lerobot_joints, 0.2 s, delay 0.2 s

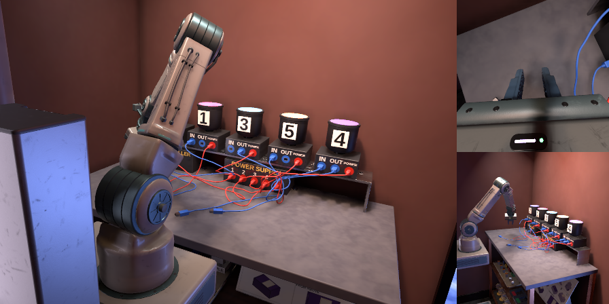R joints 4 36 47 110 -10 16 -33, 502 368 125, 18 54 -82, 95 -30 1, 30. Torso joints 511. Base. Camera -385 -375 502, 88 37 -30, 41 -91 6
{"j1.pos": 4.1, "j2.pos": 35.6, "j3.pos": 46.5, "j4.pos": 110.4, "j5.pos": -10.3, "j6.pos": 15.7, "j7.pos": -33.1, "grip.pos": 27, "t1.pos": 510.9, "forward.pos": 0.0, "left.pos": 0.0, "turn_left.pos": 0.0}

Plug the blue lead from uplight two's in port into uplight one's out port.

{"j1.pos": 17.4, "j2.pos": 46.7, "j3.pos": 61.3, "j4.pos": 114.4, "j5.pos": -17.2, "j6.pos": 25.1, "j7.pos": -54.8, "grip.pos": 27, "t1.pos": 510.9, "forward.pos": -0.1, "left.pos": 0.0, "turn_left.pos": 0.0}
